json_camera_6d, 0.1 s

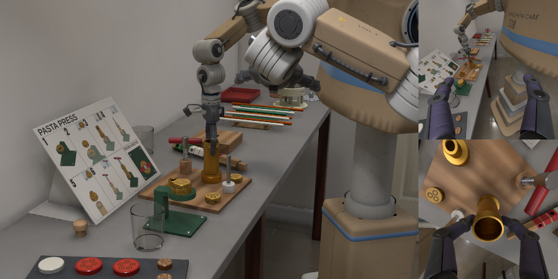R 6 27 1725, 0 95 31, -17 -30 94, 42, tips 0 -30 145, 0 28 146. L 130 -108 1047, 14 7 99, 98 11 -15, 126, tips 0 75 146, 0 -74 147. Base. Camera 1583, 0 -95 -31
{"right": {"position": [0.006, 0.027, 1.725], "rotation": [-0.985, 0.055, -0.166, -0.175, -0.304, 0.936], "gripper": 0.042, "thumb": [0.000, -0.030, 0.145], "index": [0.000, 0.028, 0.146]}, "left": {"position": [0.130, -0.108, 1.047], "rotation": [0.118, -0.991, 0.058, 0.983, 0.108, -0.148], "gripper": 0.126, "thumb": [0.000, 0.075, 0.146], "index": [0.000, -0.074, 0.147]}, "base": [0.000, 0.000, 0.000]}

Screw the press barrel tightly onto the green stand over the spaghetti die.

{"right": {"position": [0.006, 0.023, 1.724], "rotation": [-0.985, 0.055, -0.165, -0.174, -0.304, 0.937], "gripper": 0.027, "thumb": [0.000, 0.003, 0.133], "index": [0.000, -0.018, 0.123]}, "left": {"position": [0.130, -0.108, 1.048], "rotation": [0.119, -0.991, 0.058, 0.983, 0.109, -0.148], "gripper": 0.126, "thumb": [0.000, 0.075, 0.146], "index": [0.000, -0.074, 0.147]}, "base": [0.000, 0.000, 0.001]}
